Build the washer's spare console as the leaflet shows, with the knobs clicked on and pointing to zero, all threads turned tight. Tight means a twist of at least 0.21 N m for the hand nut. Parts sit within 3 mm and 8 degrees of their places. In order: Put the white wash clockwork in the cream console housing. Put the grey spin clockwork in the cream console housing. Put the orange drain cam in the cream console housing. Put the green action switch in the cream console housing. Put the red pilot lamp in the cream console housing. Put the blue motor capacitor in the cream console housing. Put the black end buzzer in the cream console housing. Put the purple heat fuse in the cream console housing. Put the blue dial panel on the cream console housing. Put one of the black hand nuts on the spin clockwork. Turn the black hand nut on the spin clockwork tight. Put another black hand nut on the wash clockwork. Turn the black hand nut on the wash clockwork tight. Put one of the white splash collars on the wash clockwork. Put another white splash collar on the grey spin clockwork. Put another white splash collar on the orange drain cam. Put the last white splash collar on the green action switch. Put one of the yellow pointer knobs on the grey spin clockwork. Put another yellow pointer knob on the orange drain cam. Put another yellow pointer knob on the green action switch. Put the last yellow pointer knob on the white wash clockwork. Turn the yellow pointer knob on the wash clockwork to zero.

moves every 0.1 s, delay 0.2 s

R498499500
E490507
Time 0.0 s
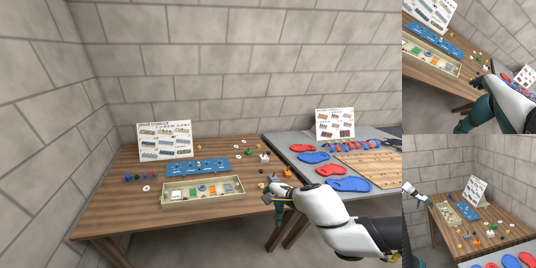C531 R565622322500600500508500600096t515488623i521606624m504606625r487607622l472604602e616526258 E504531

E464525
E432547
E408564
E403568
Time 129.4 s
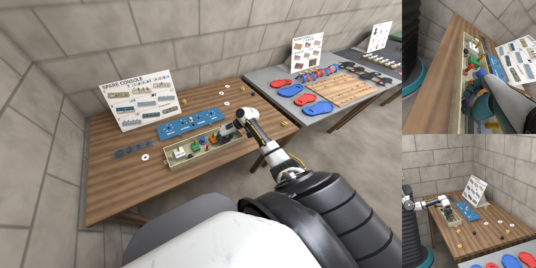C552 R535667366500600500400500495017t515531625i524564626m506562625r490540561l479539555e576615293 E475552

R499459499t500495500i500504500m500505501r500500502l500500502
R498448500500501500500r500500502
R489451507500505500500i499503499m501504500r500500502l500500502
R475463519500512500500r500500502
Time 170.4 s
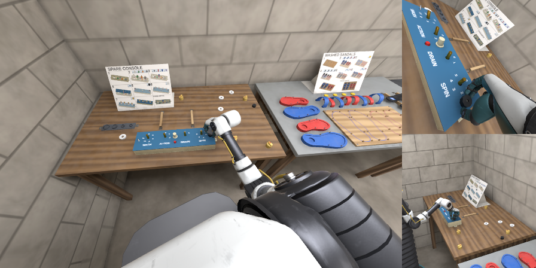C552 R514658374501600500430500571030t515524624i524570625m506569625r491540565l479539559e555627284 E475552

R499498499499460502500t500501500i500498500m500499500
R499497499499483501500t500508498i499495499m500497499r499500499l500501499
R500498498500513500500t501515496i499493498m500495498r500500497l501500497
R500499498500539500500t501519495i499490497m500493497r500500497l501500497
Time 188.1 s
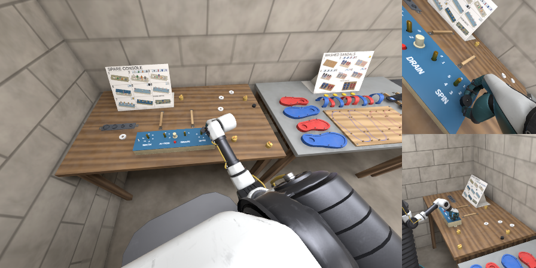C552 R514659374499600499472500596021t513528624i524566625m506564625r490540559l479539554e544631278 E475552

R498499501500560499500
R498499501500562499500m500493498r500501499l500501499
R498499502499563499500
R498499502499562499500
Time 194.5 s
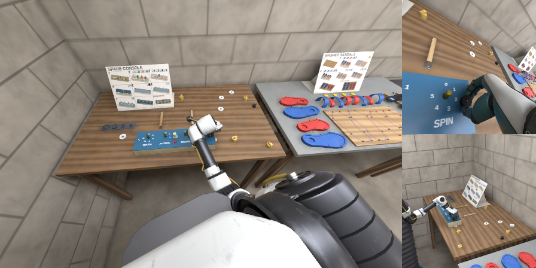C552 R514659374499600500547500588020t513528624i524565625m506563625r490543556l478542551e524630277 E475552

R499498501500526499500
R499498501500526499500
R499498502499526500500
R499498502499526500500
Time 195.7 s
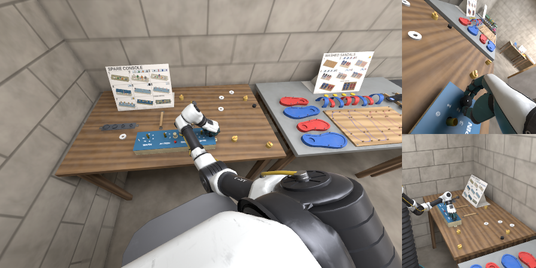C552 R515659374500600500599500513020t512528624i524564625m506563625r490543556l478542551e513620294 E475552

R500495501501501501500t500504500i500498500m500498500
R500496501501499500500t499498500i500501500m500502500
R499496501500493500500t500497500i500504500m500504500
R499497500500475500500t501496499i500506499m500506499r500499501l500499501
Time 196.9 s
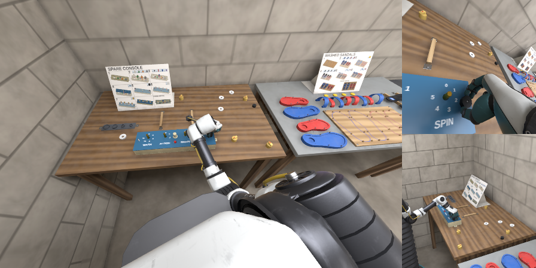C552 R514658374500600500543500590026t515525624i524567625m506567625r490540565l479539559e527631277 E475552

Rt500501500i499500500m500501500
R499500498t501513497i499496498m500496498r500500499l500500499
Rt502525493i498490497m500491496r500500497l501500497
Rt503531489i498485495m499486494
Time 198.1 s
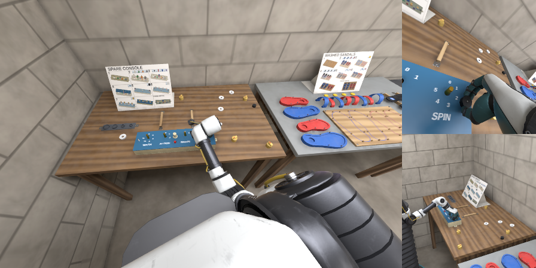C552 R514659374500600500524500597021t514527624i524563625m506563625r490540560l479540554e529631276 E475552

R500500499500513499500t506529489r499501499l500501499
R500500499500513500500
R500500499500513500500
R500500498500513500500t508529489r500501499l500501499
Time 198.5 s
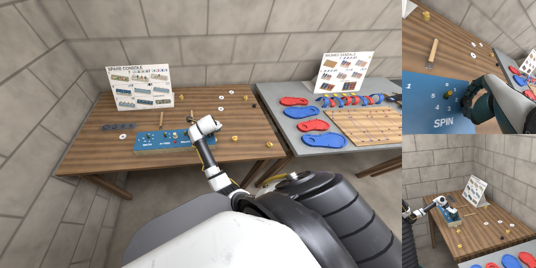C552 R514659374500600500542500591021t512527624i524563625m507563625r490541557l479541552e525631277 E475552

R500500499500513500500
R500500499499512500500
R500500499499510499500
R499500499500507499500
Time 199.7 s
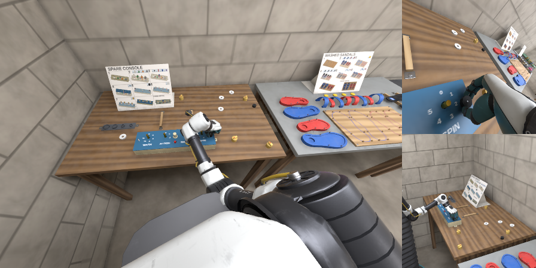C552 R514659374500600500571500570021t512527624i524563625m507563625r490542556l478542551e519628281 E475552

R499500499499505500500t511530488m498484493
R500499499500505500500
R500499498500505500500
R499500498500505500500
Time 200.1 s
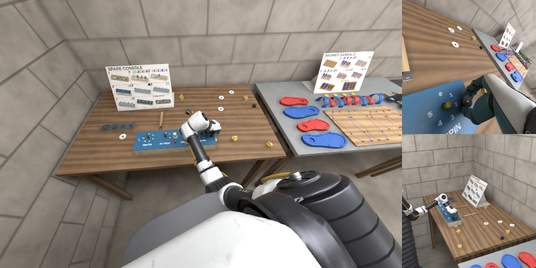C552 R514659374500600500575501566021t512527624i524563625m507563625r490542556l478542551e518627282 E475552

R499500499500505500500t512530488
R499499499500505500500
R499499499500505500500
R499499499500499500500
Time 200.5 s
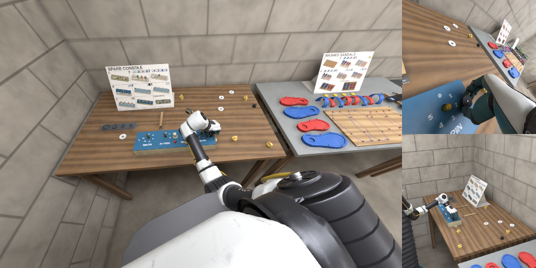C552 R514659374500600500579500561020t513528624i524563625m506563625r490542556l478542551e518627283 E475552

hold
hold
hold
hold
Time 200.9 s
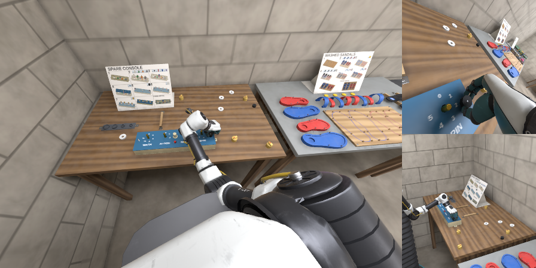C552 R514659374500600500579500561020t514528624i524564625m506563625r490542556l478542551e517627283 E475552

R500498499500503500500
R500498499500505500500t512530488i498485495
R500499499500505500500
hold
hold
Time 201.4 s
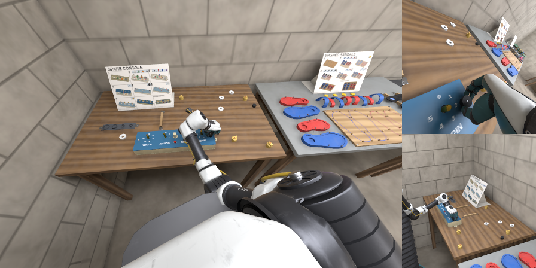C552 R514659374500600500581500559020t514528624i525563625m506563625r490542556l478542551e517627283 E475552

hold
hold
R499499499500503500500
R499499499500505500500t513530488i496485495
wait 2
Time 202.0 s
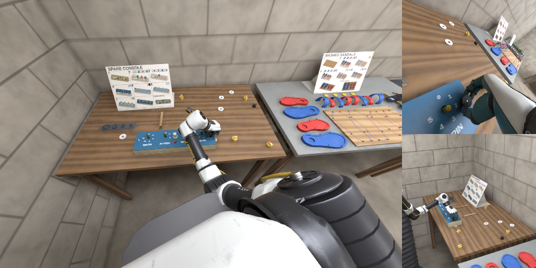C552 R515659374500600500582500557020t514528624i525563625m506563625r490542556l478542551e517626284 E475552

R500499499500502500500
hold
hold
R499497499t511523492i498488496m499488495
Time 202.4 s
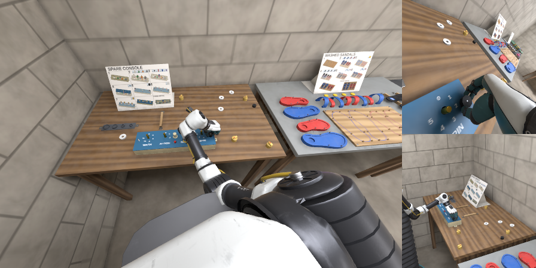C552 R514659374500600500584500554021t514528624i524563625m506563625r490542556l478542551e517626284 E475552

R499496499t504508498i499496499m500496498
Rt500499500i500501500m500501500
Rt500497500i500503500m500503500
Rt501496500i500505500m500504500
hold
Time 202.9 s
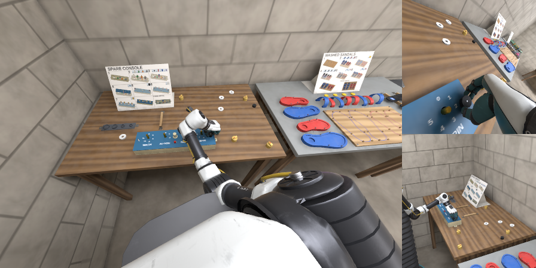C552 R514659373500600500584501554024t513525624i524565625m506565625r490542556l478542551e516626284 E475552

R500498499m500503500r500499501l500499501
Rt501500500r500497503l501498504
Ri499500500r500499506l500499503
Rr500499505l501498505
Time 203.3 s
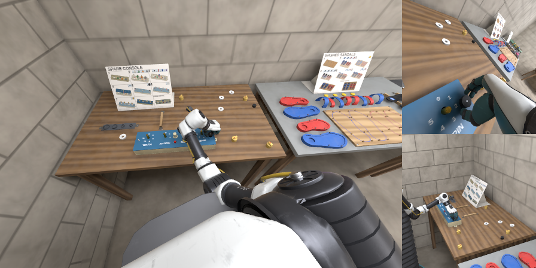C552 R514658374500600500585501553031t514522624i524569625m506568625r490542556l478542551e516626285 E475552

R499496499t500497500i500504500m500505500l500500503
R499485499r500500502l500500503
R500473500500499500500i500504500r500500502l500500502
R505463505500495500500m500501500r500500502
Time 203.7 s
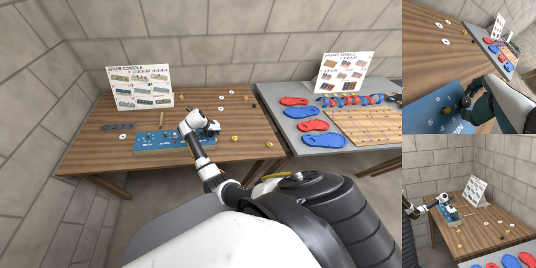C552 R514658374500600500585501553035t515522624i524571625m506572625r490540562l478540557e516626285 E475552

R512462511500491499500r500500502
R521473520500484499500r500500502l500500501
R528487528500479500500
R534495533500475500500l501499501
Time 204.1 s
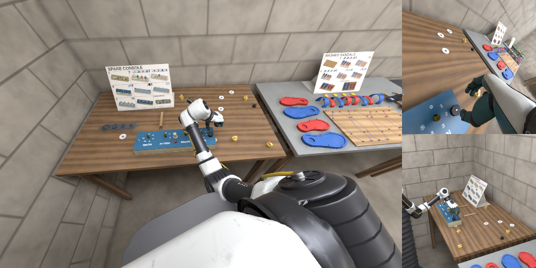C552 R518644377500600500579500561039t515520624i524574625m506574625r490540565l478540558e517624289 E475552

R535497535500474500500
R535498535501473500500
R534498535501473500500
R535498535501473500500
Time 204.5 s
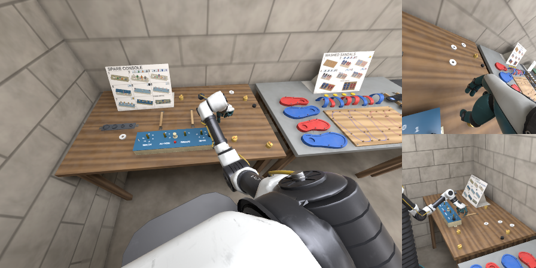C552 R532642392500600499552501585039t515520624i524574625m506574625r490540566l479539560e534623297 E475552

R535497535501474500500
R532498533501475501500
R529498530501478501500
R525498525501481500500
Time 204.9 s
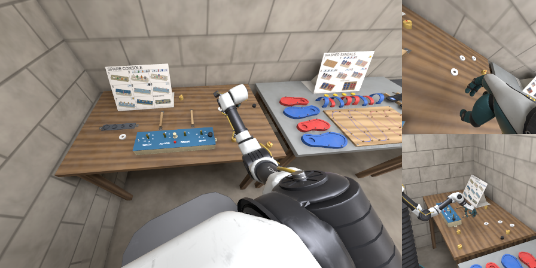C552 R546642407501600499516500599039t515520624i524574625m506574625r490540566l479539560e553616305 E475552

R518498518501486500500
R510498509501492500500
hold
hold
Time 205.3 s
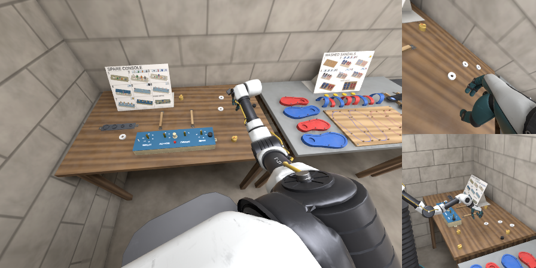C552 R555642417501600500491500600039t515520624i524574625m506574625r490540566l479539560e560607313 E475552

hold
hold
B501498500
B502491500
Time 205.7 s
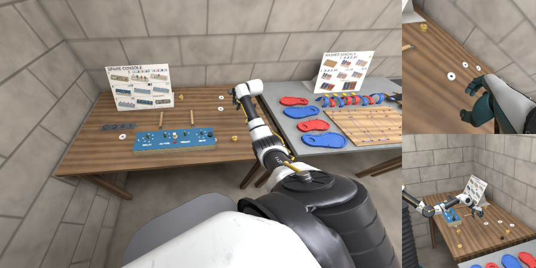C552 R556642417501600500490500600039t515520624i524574625m506574625r490540566l479539560e561606313 E475552

B504480500
B507470500
B509462500
B510456500
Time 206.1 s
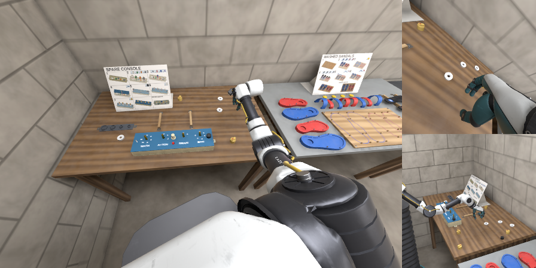C552 R557642418501600501491500600039t515520624i524574625m506574625r490540566l479539560e561606314 E475552

B512450500
B513447500
B512447500
B512447500
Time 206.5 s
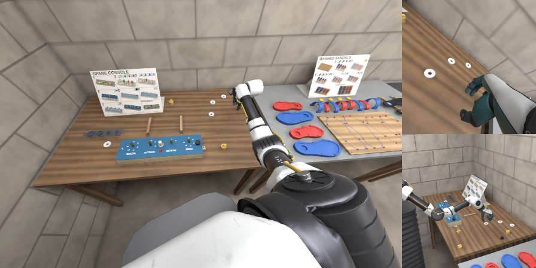C552 R556642417501600500491500600039t515520624i524574625m506574625r490540566l479539560e558606312 E475552

B512450500
B510456499
B508464499
B507472500
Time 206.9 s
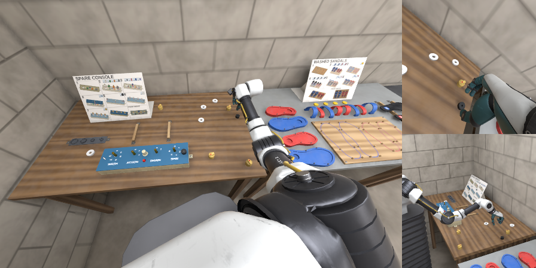C552 R556642417500600500491500600039t515520624i524574625m506574625r490540566l479539560e558606311 E475552

B505481500
B502491500
hold
hold
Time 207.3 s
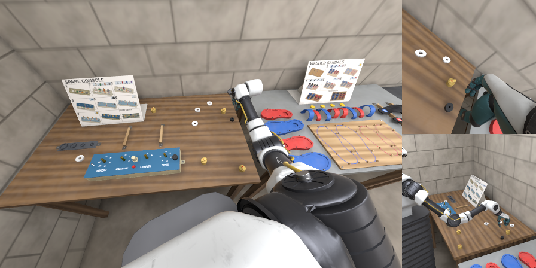C552 R555642416501600500491500600039t515520624i524574625m506574625r490540566l479539560e559607312 E475552

hold
hold
hold
hold
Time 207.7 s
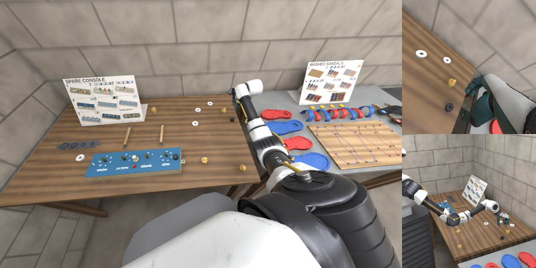C552 R556642417501600500490500600039t515520624i524574625m506574625r490540566l479539560e561607314 E475552

hold
hold
hold
hold
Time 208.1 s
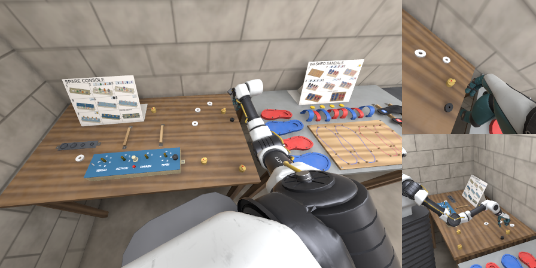C552 R556642417501600500491500600039t515520624i524574625m506574625r490540566l479539560e560606313 E475552

R499510498
R498521498
R498526498
R498523499
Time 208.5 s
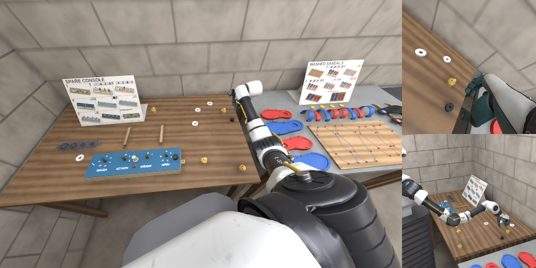C552 R556645417501600500491500600039t515520624i524574625m506574625r490540566l479539560e560607313 E475552

R499513498
R499503498
hold
R499498498500500501500
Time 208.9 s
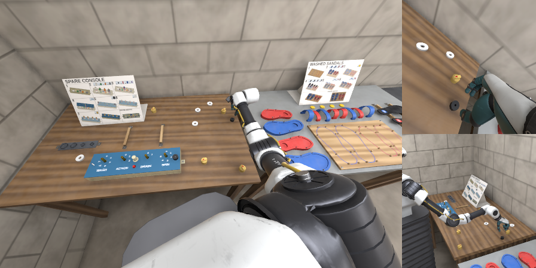C552 R555654417501600500491500600039t515520624i524574625m506574625r490540566l479539560e558608312 E475552

hold
R500498499500500500500
hold
hold
hold
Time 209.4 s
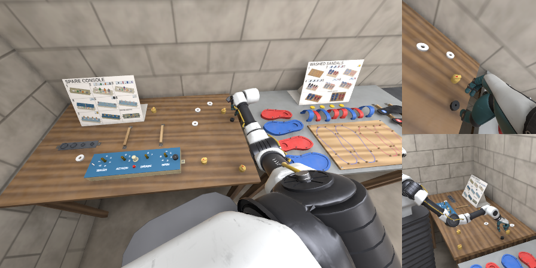C552 R555654417500600500491500600039t515520624i524574625m506574625r490540566l479539560e558608312 E475552

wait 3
R499511499
R499525500
R499533499
R500532499t500504500i500495500m500495500
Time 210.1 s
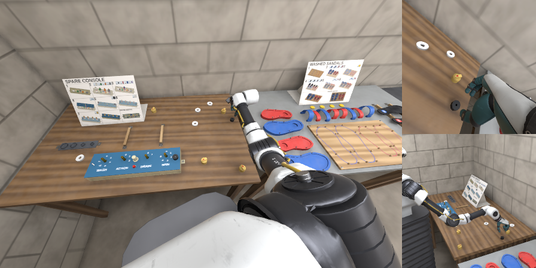C552 R555657417500600500490500600039t515520624i524574625m506574625r490540566l479539560e557608313 E475552

R499529498
R499521499i500495500m500495500
R500509499t500503500i500495500m500495500
R500502498t500503500i500495500m500495500
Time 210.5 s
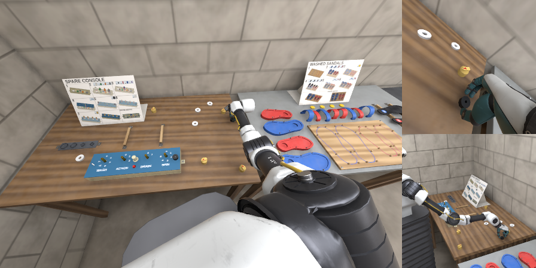C552 R555671417500600500491500600031t515523624i524570625m506570625r490540566l479539560e552608314 E475552

Ri500495500m500495500
Rt500500501i500495500m500495500
Ri500499500m500499500
Rt501507499i499498499m500499499r500500499l500500499
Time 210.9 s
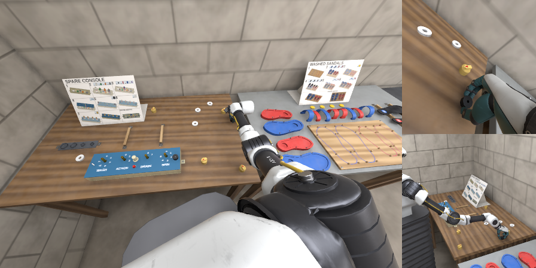C552 R555673417500600500491500600025t515525624i524565625m506565625r490540566l479539560e551608315 E475552

Rt501514497i499497499m500497498r500500497l500500497
Rt502516495i499494498m500494497
Rt501513496r500500497l501500497
Rt501514497i499491498m499492498r500500497l501501497
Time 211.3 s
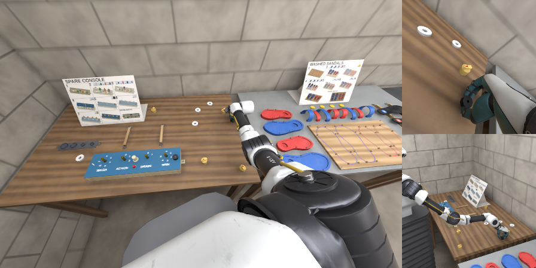C552 R555673417500600500491500600023t515526624i524564625m506564625r490540564l479539558e551608315 E475552

Rt501514497r500500497
Rr500500497l500500498
R500497498r500500497l500500498
hold
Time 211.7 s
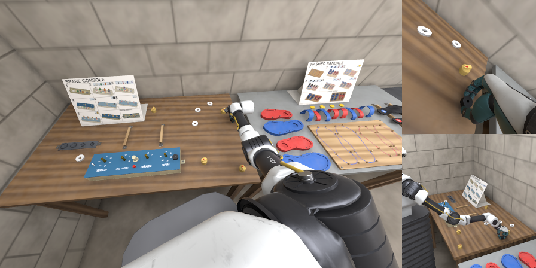C552 R555673417500600500491500600022t515526624i524563626m506563625r490540561l479540554e551608315 E475552

hold
Ri499493498r500501498l500501499
hold
R499491498
R499481498t500515496r499502499l500501499
R500469499
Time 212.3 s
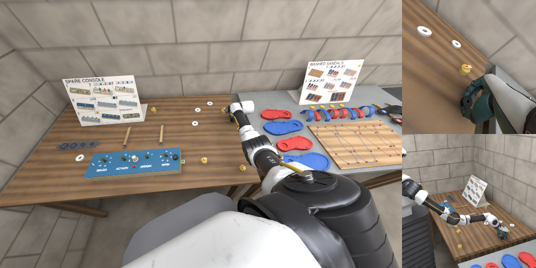C552 R555673417500600500491500600022t515526624i524563626m506563625r490540557l479541552e551608315 E475552

R500459499
R499451498500499500500
R497448495500497500500
R492452491500491500500
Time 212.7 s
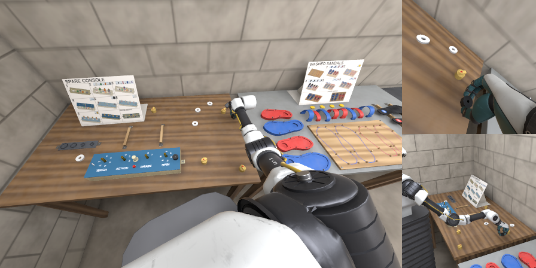C552 R555661417500600500491500600021t514526624i524563626m506563626r490542556l478542551e555609313 E475552

R486467484499482500500
R481482478499475500500
R478492476500472501500
R476497475500470501500
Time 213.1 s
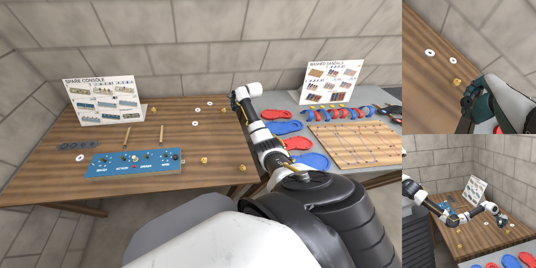C552 R552644414501600500477500597021t514527624i524563626m506563626r490542556l478542551e562608311 E475552

R476498474499470500500
R476499474499470500500
R476499474500469501500
R476498474500469501500
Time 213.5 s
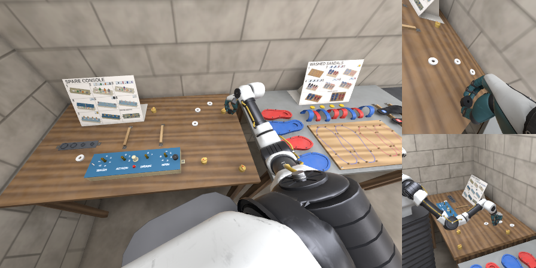C552 R543642404501600500440500580021t514527624i524563626m506563626r490542556l478542551e568608308 E475552

R476498474499469501500
R476499474499470501500
R476499474500469501500
R476499474500470500500
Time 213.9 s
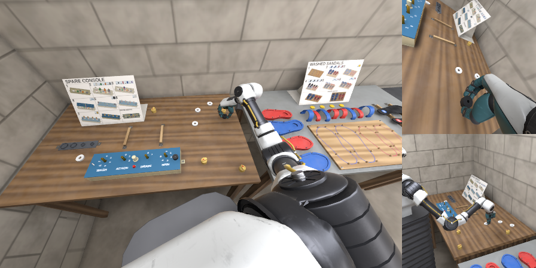C552 R535642395501600501415500552021t514527624i524563626m506563626r490542556l478542551e569609307 E475552

R477498476500472500500
R480498480499476500500
R484498483499480501500
R489499488499487501500
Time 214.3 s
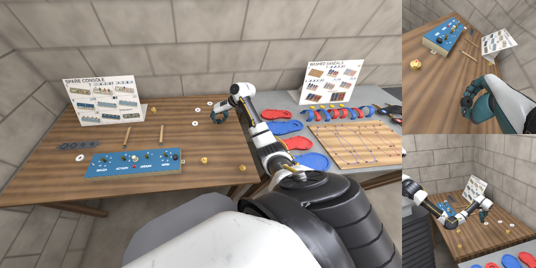C552 R524642383501600501400501507021t514527624i524563626m506563626r490542556l478542551e564610308 E475552

R495499494500494500500
R499498498
Rt502515497r500501499
hold
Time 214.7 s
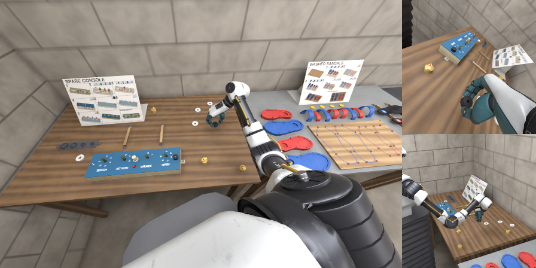C552 R520642378500600500401500486021t514527624i524563626m506563626r490542556l478542551e559611309 E475552

hold
B501504506
B504512518
R497498498 B506521530
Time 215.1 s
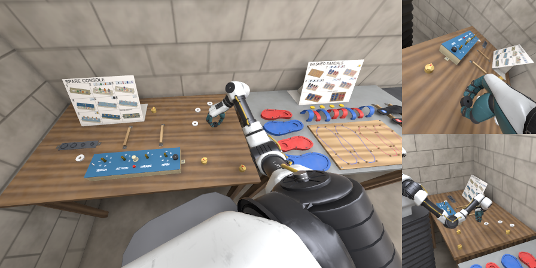C552 R520642379500600500401500486021t515527625i524563626m506563626r490543556l478542551e559611310 E475552

B508528541
B509535551
B511541560
B512546568
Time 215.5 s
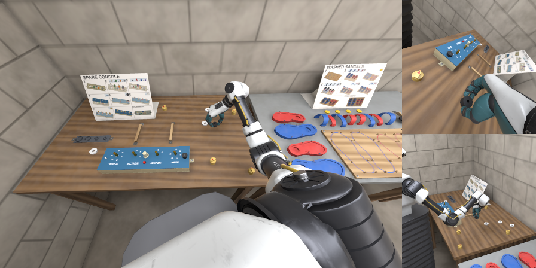C552 R518642378500600500401500486021t515527625i524563626m506563626r490543556l478542551e553611310 E475552

B512551574
B512552575
B513552576
B512551575
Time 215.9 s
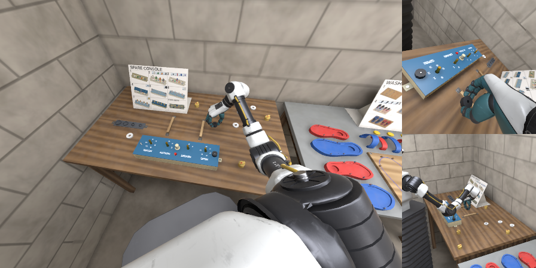C552 R519642378500600500401500486021t515527625i524563626m506563626r490543556l478542551e553611310 E475552

B511549571
B511546567
B510539558
B509533549
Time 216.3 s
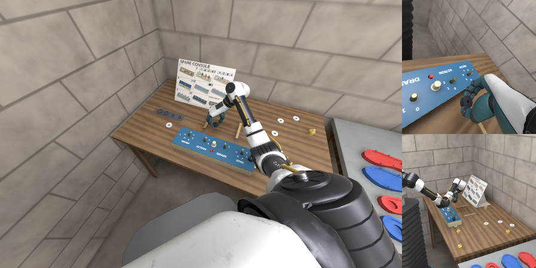C552 R520642378500600500401500486021t515527625i524563626m506563626r490543556l478542551e560611309 E475552

B507526538
B505517526
B503510514
hold
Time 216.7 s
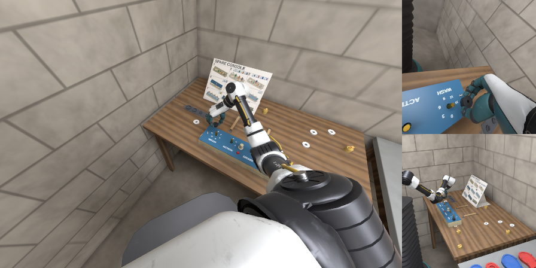C552 R521642378501600500401501486021t515527625i524563626m506563626r490543556l478542551e562611309 E475552

Rt501515496i498492498m501493497
hold
hold
hold
